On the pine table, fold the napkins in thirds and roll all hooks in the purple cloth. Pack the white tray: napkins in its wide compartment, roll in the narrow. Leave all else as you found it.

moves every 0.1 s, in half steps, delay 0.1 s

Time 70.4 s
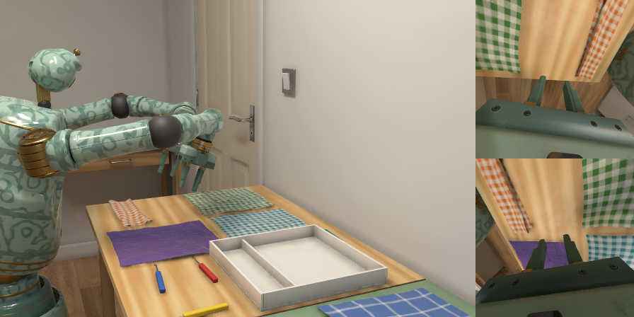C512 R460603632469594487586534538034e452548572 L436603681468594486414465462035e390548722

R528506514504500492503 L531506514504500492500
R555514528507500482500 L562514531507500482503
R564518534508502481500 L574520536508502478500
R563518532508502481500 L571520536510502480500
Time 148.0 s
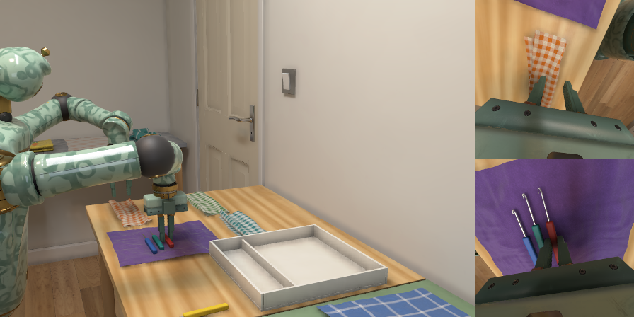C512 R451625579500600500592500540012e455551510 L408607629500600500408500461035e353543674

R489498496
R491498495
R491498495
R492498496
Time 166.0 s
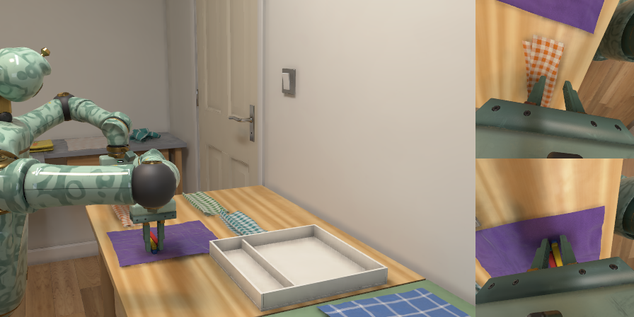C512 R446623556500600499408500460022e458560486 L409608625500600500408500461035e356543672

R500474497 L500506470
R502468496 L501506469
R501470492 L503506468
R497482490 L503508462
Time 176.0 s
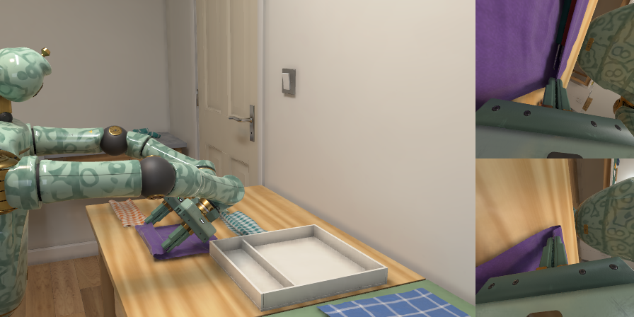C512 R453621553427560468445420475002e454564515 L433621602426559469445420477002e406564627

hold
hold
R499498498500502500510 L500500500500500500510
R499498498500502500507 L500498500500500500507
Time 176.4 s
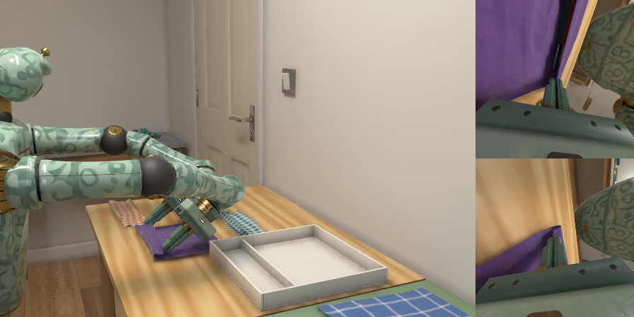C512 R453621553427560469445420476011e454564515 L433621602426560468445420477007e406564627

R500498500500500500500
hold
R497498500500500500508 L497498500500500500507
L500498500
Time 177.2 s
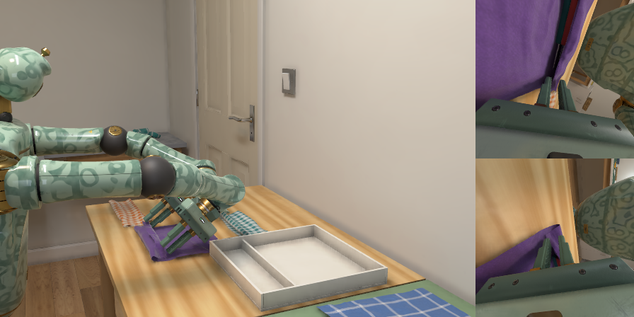C512 R453620553426560469445420476021e454564515 L433621602426559468445420477021e406564627

R508490504500500497504 L508490504502500496504
R515486506502500493500 L515484506502500496500
R519482508504500492504 L518482507502500493504
R518480507504500492500 L516480505504500492500
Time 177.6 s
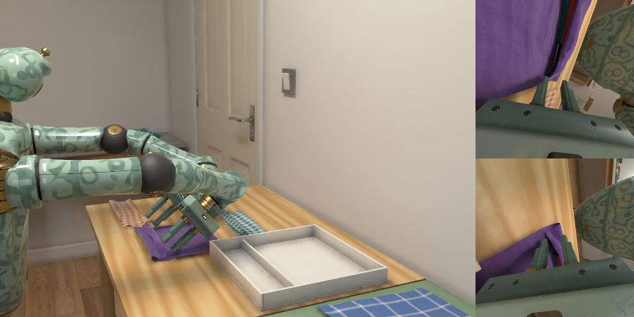C512 R456618554429563470442422475029e454562517 L436618603428562469443422476029e406562625

R512478506504500492505 L513480507504500489505
R507480499505498491500 L507482502506500488500
R505480494510494490505 L503482498505500486505
R505478486516492488500 L501484492507500482500
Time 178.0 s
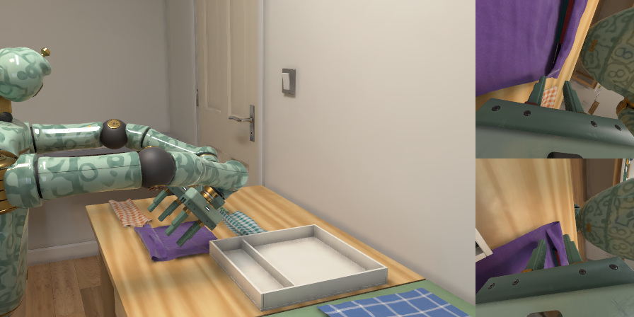C512 R459614555434569471438428470039e455558514 L438614604434569471436428473039e405557628

R504478482519488488505 L501484489508498478505
R504478476522484486500 L502484483509498475500
R506478475525480486504 L502484480509498473504
R506480472526476488500 L503486478509496473500
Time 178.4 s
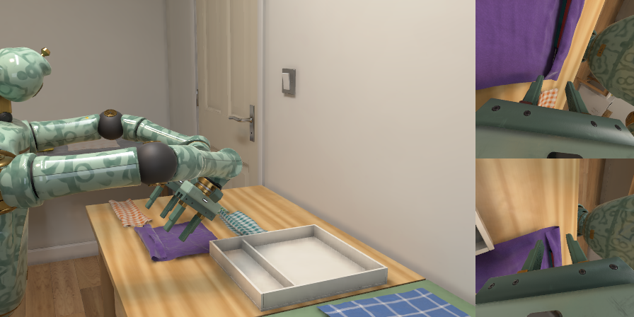C512 R460609550444579476436440452048e457553501 L438611601447582476425442468048e401551637

R506482472524476489500 L503486475509496473500
R504486476523474487500 L502490476508498474500
R504490479521474488500 L502492476508498474500
R502494483518474491500 L502494476506498475500
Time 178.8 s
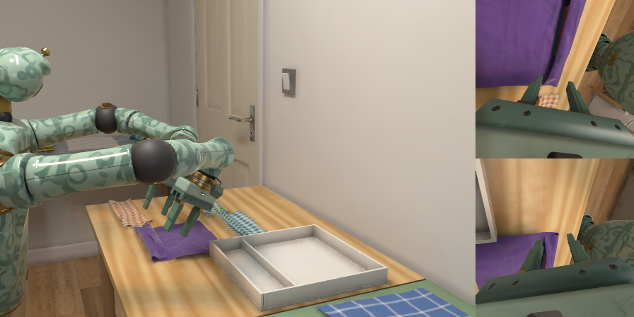C512 R461607545456588481442456432048e458550490 L439609596465592481416460464048e397548642

R503494488518474494503 L502496473506498475503
R501496492518474494500 L501502469506498478500
R498498491517474492500 L500502467506500478500
R498500491515474491500 L499504466506500478500
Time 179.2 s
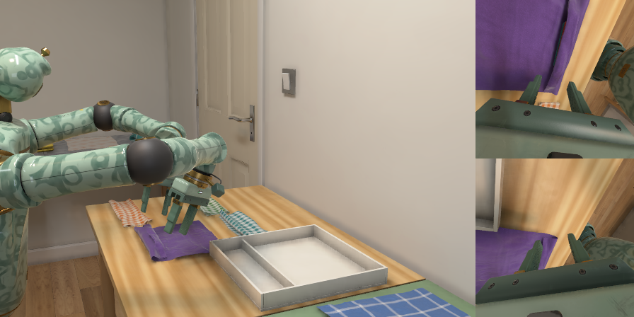C512 R461606543464592485455468417051e457549484 L440609589482597485411477461051e395547644

R501498492515474493500 L499504466506498478500
R501498492515474493500 L499506466504500479500
R499498493514474492500 L498506468504500482500
R499498493514472492500 L498504474503500485500
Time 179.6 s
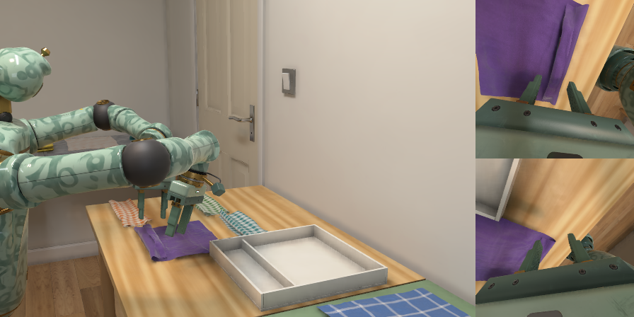C512 R462606541472595489471480406051e457548479 L440611582497599489408492460051e396546643

R501498494512470493500 L498502478503500488500
R501500494512470493500 L499500486501500492500
R498500494512470493500 L499500493502500496500
R498498494511470491500 L499500498
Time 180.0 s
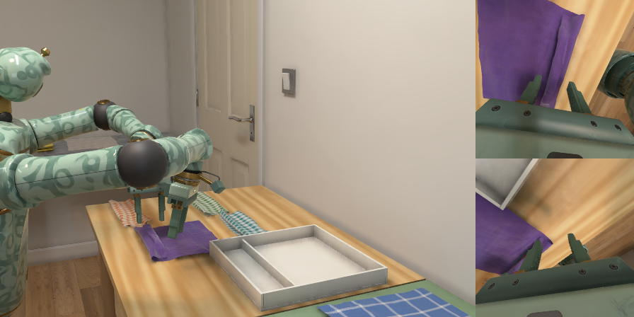C512 R462606540480598492492490401051e456548475 L440611579503599490408499460051e396546642

R499498493511470491500
R499498493511470491500
R501498494511468491500
R499498496509468493500
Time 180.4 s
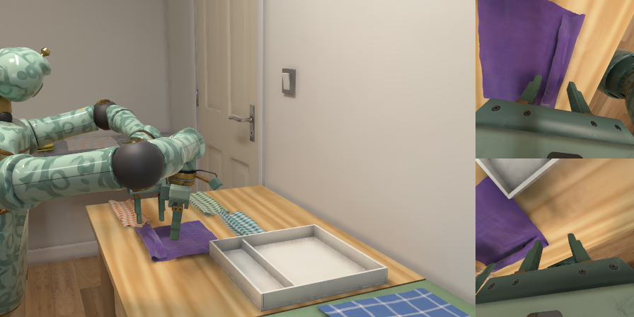C512 R462606538488599496514498401051e455547470 L440611579503600491408499460051e396546642

R499498496509468493500
R499498496508468491500
R499498496508466491500
R499500496507466492500
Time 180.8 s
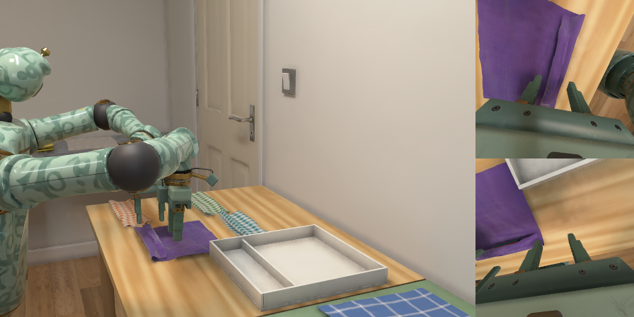C512 R462606538494600500538503407051e454547467 L440611579503600491408499460051e396546642

R499500496505466494500
R499498496505466494500
R498498497507464492500
R498500497505464494500
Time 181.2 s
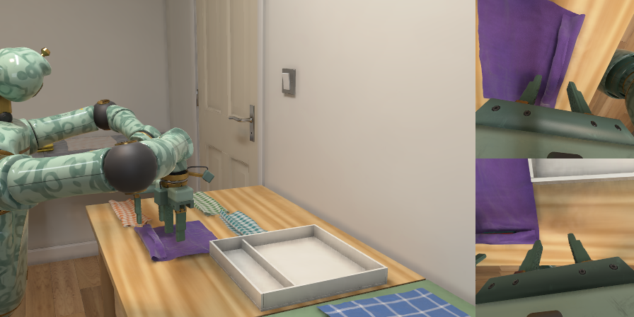C512 R462606537499600504560504420051e453547464 L440611579503600491408499460051e396546642

R500500497504464492500
R500498497504464492500
R498498497502464493500
R499498498504462495500
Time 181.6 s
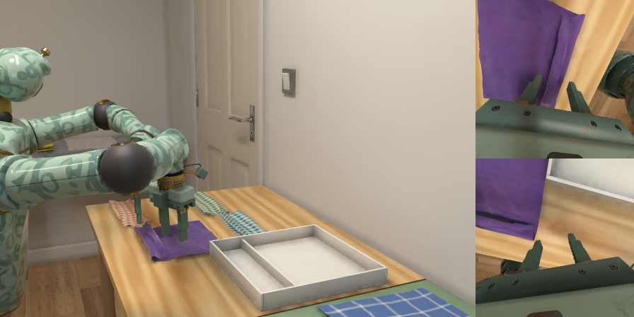C512 R462606536503600506580501440051e452546462 L440611579503600491408499460051e396546642

R499498498504462495500
R499498498502464493500
R499500498501464494500
R499500498501462494500
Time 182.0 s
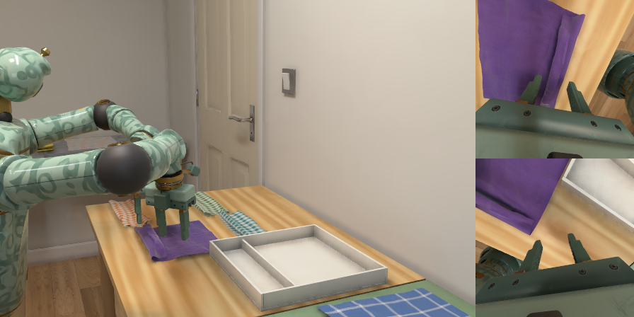C512 R462606536505599509593498464051e451546460 L440611579503600491408499460051e396546642

R499498498502464496500
R498498501500478497500
hold
hold
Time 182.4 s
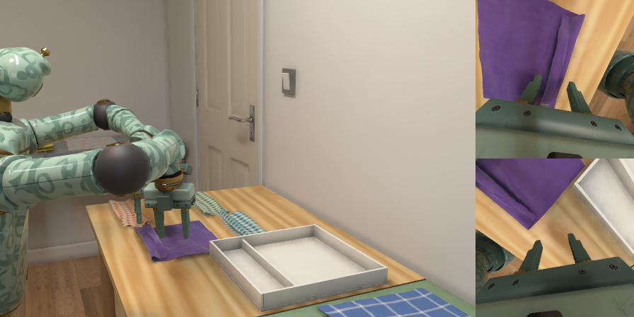C512 R462606536506599510598496480051e451546459 L440611579503600491408499460051e396546642

R499498498
hold
hold
L495512496500500500497
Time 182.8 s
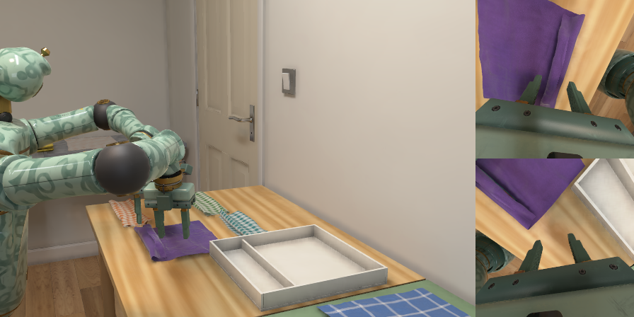C512 R462606536506599510598496480051e451546459 L440611579503600491408499460051e396546642

L491526492
L488532491
L489528493
L494516495
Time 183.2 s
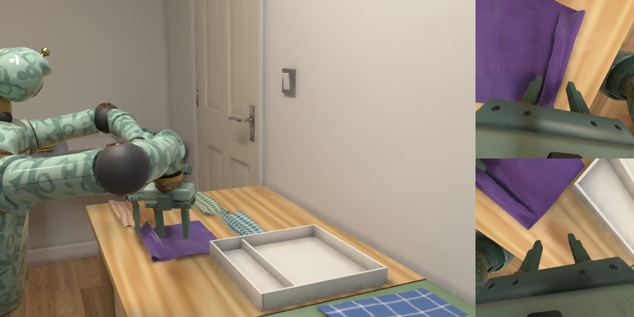C512 R462606536506599510598496480051e451546459 L438617578503600491408499460048e397549642

L496506498
L497500500499500498497
L498498501499500498497
L500498500500500500500
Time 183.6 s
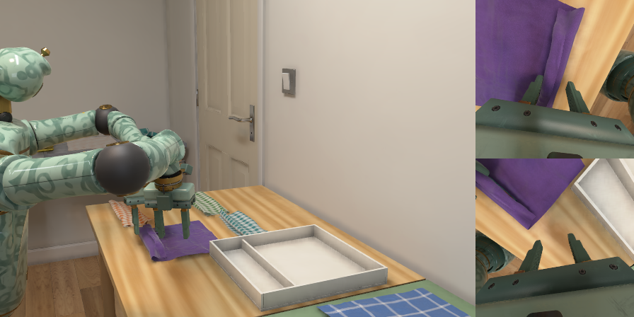C512 R462606536506599510598496480051e451546459 L437618578504599490408499460045e397550642

hold
hold
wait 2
L499504498
L499508498
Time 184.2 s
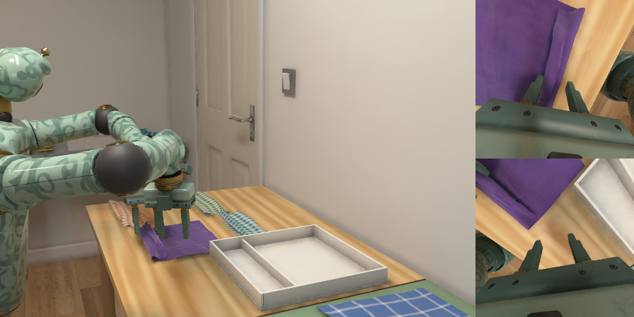C512 R462606536506599510598496480051e451546459 L438618577503599490408499460045e397550642

L500510500
L500510500
L499510498
L497510500
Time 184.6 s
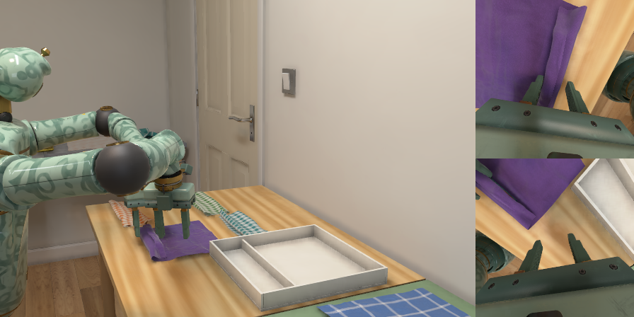C512 R462606536506599510598496480051e451546459 L438621577503599490408499460045e398552642

L497512500
L499512498
L500510500
L500510500
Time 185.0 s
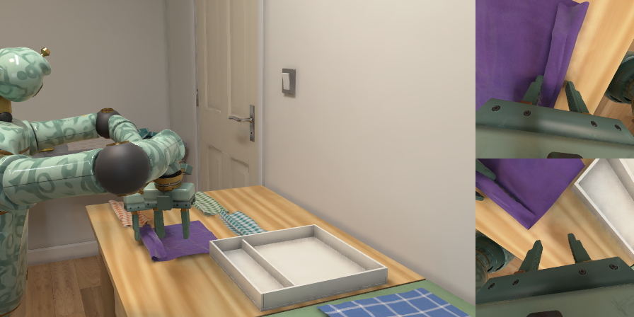C512 R462606536506599510598496480051e451546459 L438623577503599490408499460045e398553642

L500510500
L499510498
hold
hold
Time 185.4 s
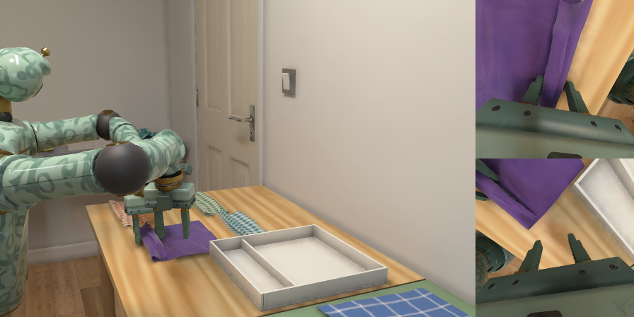C512 R462606536506599510598496480051e451546459 L438625577503599490408499460045e398554642

hold
L498498501500500500497
hold
L500500500
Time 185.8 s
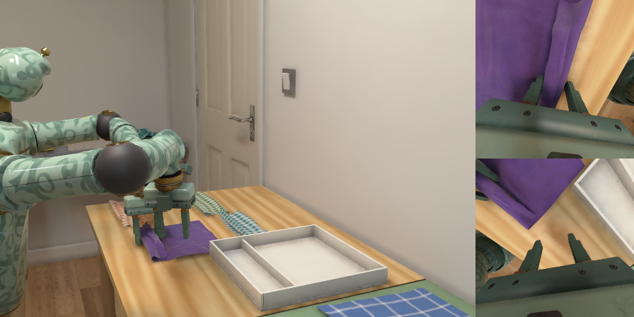C512 R462606536506599510598496480051e451546459 L438625577503599490408499460042e398554642

hold
L500500500500500500497
L500498500
L500498500500500500497
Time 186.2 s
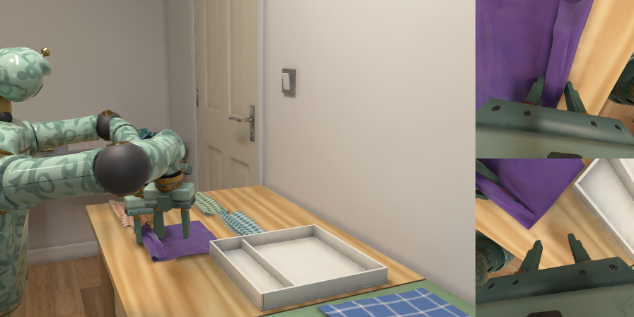C512 R462606536506599510598496480051e451546459 L438626577503599490408499460039e398554642

L500498500
L500498500500500500497
hold
L500500500500500500497
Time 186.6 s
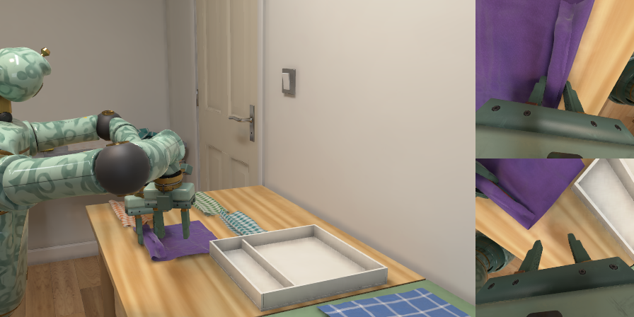C512 R462606536506599510598496480051e451546459 L438625577503599490408499460033e398554641

hold
L500500500500500500497
hold
hold
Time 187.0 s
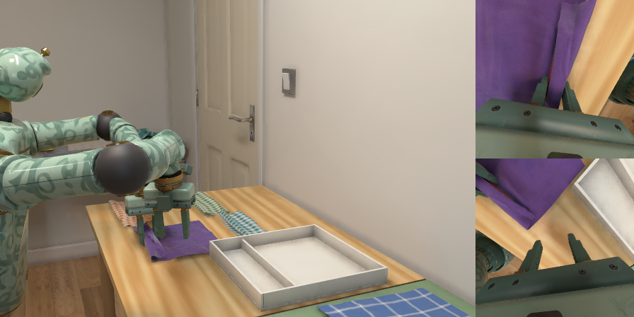C512 R462606536506599510598496480051e451546459 L438626577503599490408499460027e398555641

L497498500502500499497
L498498501
L500498500500500500497
hold
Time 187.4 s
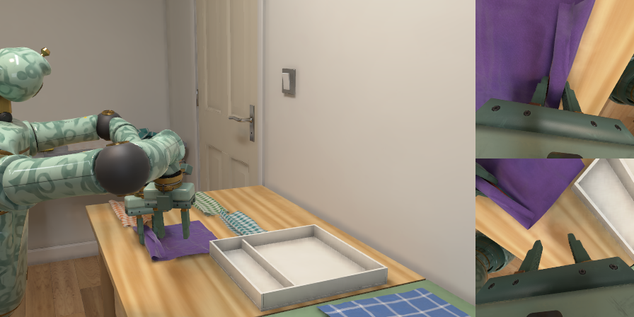C512 R462606536506599510598496480051e451546459 L438625577503600491408500460027e398554641

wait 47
L500498500
hold
hold
hold
hold
hold
hold
hold
hold
hold
hold
hold
hold
hold
hold
hold
hold
hold
hold
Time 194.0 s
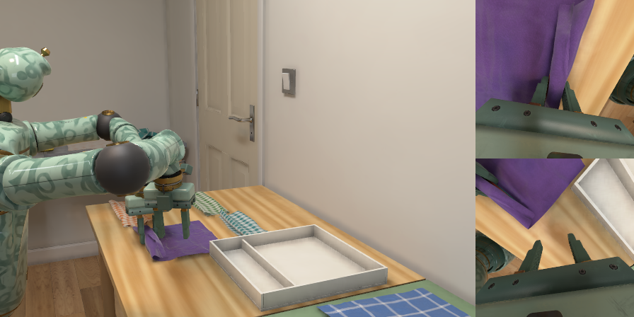C512 R462606536506599510598496480051e451546459 L438625577503600491408499460027e398554641

hold
hold
hold
hold
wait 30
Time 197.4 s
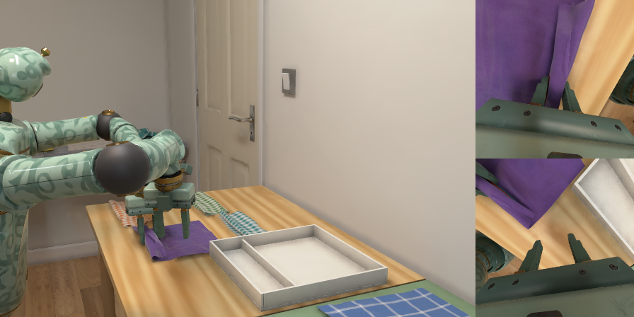C512 R462606536506599510598496480051e451546459 L438625577503600491408499460027e398554641

hold
hold
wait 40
R501500504500486497503 L500496500498500504500
R502500509502472493505 L500492500495500509500
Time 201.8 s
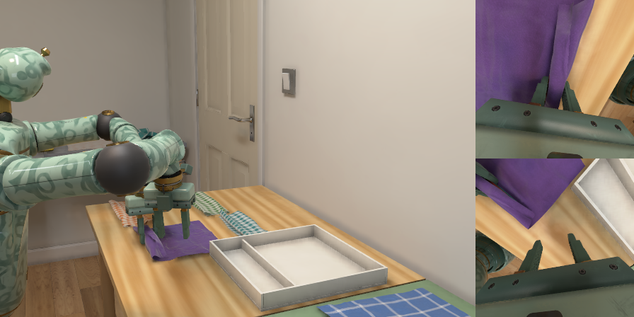C512 R462606536506599510598496481051e451546459 L438625577503600491408499460027e398554641

R501500512501466492500 L501492502494500512500
R501500512501468489503e501492507 L501492502495500514500
R501500514501470489500e501490507 L503492500492500516500
R500500513503472490500 L503492500490500520500
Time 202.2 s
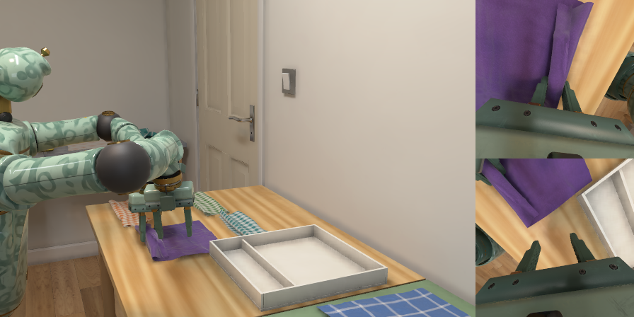C512 R463606539510599513599489504059e451545461 L439624578494599487409489461027e399555640

R499502511503476490500 L504492502490500526500
R496502511501480489500 L505492504488500530500
R494500512501484489500 L505494504486500531500
R493500513504486489500 L505494504487500533500
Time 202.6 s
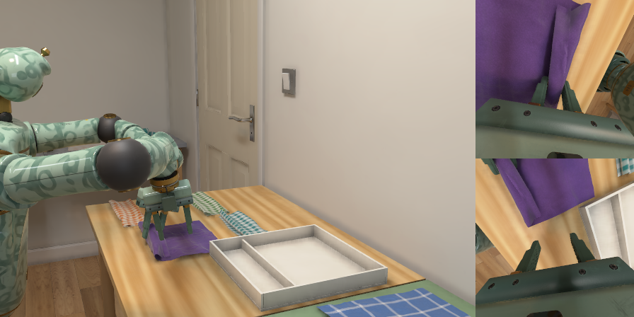C512 R462607541515598516596482521059e451544461 L440623578475594478413468462027e401558637

R491502512504486489500 L508494504487500533500
R490502510503488488500 L507492502486500534500
R490502513503488485500 L507494502486500531500
R488502514505490486500 L507494502486500528500
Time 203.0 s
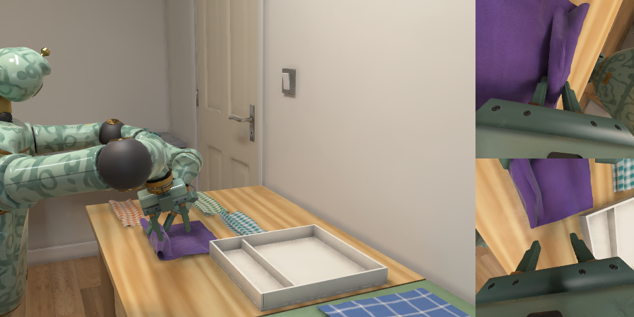C512 R461608544522595520592473530059e452544462 L442621579453583469424444467028e405561627

R487502513505490486500 L504496502490500523500
R485502514505492486500 L504496502492500519497
R485504514506494485500 L503496500495500514500
R484504515505496486500 L500498500498500507500
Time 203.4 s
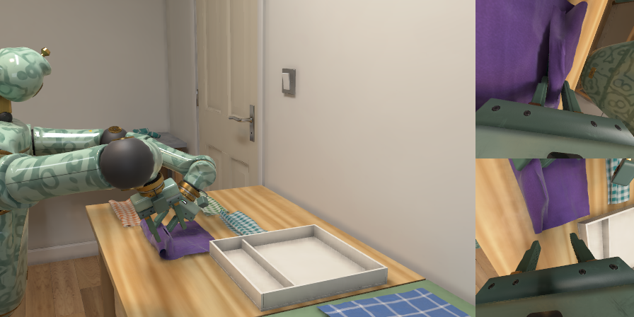C512 R458608547530592525586462534059e452545464 L443621580441572463434431472026e408565618

R485504517505496486500 L499498498500500503500
R485502519505498486500 L498498501
R485502519506498488500
R484504522504498489500
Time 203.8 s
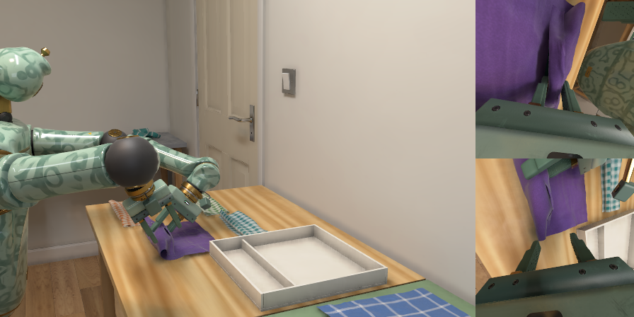C512 R455609551539588528581453535059e454545469 L443620579439570463435429472026e408565617

R483504523505500491500
R481504525505500491500
R481504528504500489500
R482504529504500489500e506492551
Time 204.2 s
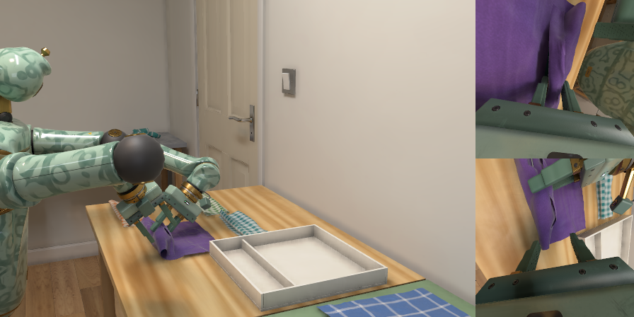C512 R452610556545583532577446533059e456545477 L443620580439570463435429472026e408565617

R480504530505500491500 L498500501498500501500
R480504530505500491500
R479506532504500489500 L499498498
R480504530504500489500
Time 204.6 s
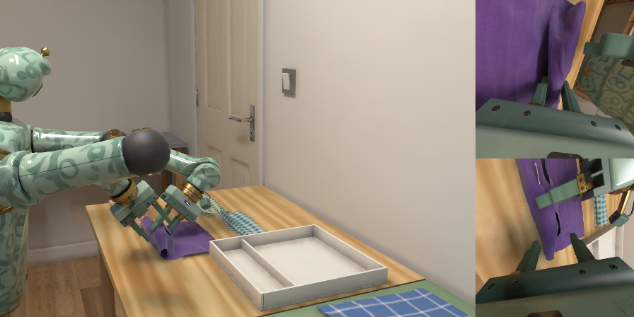C512 R448612562552579534573439531059e457544489 L443621580439570463436429472026e408566617

R486502518
R495500506
hold
hold
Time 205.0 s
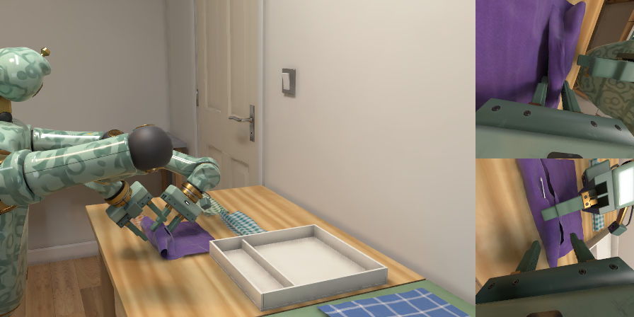C512 R446612566555576535570436530059e457544493 L443620579439570463436429472026e409566617

hold
hold
L497500500
hold
hold
